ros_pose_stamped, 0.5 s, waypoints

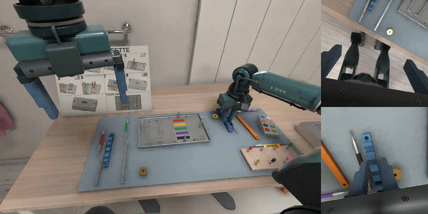R 432 -454 862, 0 0 -100, 27 96 0, 21. L 352 17 1140, 0 0 -100, 0 -100 0, 110. Base. Camera 109 -30 1310, 71 -27 -65, -35 -94 0
right_pose: {position: {x: 0.4324, y: -0.4537, z: 0.8615}, orientation: {x: 0.136, y: 0.991, z: 0.002, w: 0.002}}
right_gripper: {position: 0.0210}
left_pose: {position: {x: 0.3518, y: 0.0165, z: 1.1397}, orientation: {x: 1.000, y: 0.000, z: 0.000, w: 0.000}}
left_gripper: {position: 0.1100}
base: {forward: 0.0000, left: 0.0000, turn_left: 0.000}

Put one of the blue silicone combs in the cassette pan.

right_pose: {position: {x: 0.4324, y: -0.4537, z: 0.8455}, orientation: {x: 0.137, y: 0.991, z: 0.001, w: 0.003}}
left_pose: {position: {x: 0.3518, y: 0.0167, z: 1.1396}, orientation: {x: 1.000, y: -0.001, z: 0.000, w: 0.000}}
base: {forward: -0.0001, left: -0.0001, turn_left: 0.000}
